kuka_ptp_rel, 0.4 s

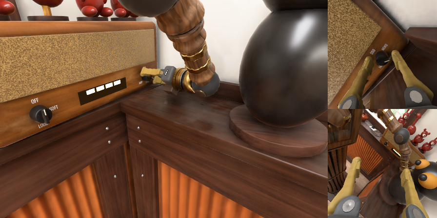R joints 143 21 19 106 41 -66 34, 401 -55 268, -30 87 -39, 86 43 29, 100. L joints 89 0 -4 45 -87 -80 -80, 609 461 51, 9 99 -9, 79 -13 -59, 48. Torso joints 619. Camera 165 57 214, 71 56 -43, 62 -79 -1

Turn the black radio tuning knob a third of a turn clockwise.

R: PTP_REL {A1 -0.13, A2 0.02, A3 0.00, A4 0.14, A5 0.01, A6 0.18, A7 -0.21}
L: PTP_REL {A1 13.31, A2 2.50, A3 8.69, A4 13.24, A5 1.77, A6 3.96, A7 0.46}
SET_torso({t1 1.6})
